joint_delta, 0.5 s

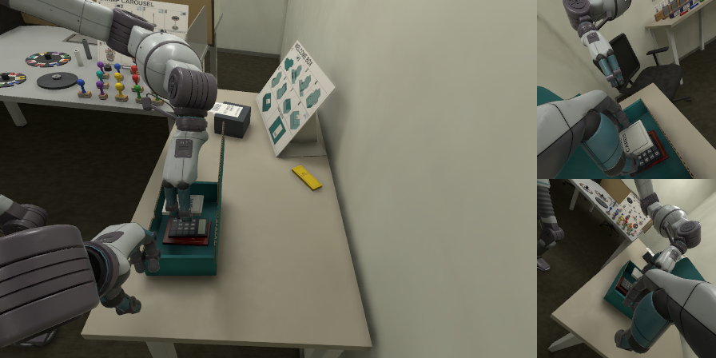R joints 75 64 -56 99 105 -67 -72, 673 -321 896, 17 1 -99, -4 100 0, 50, tips 22 23 153, 29 93 154, 6 93 154. L joints 87 25 -72 90 83 -62 -31, 702 -104 868, 0 0 -100, -5 100 0, 52, tips 21 -18 153, 30 -90 154, 5 -91 154. Torso joints 461. Base. Camera 836 -572 1384, 9 74 -67, 99 -2 11

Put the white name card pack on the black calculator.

R500500500500500500500499t500500500i500500500m500500500 L471490494468488523468485t501485498i500510498m500505499 B500500500
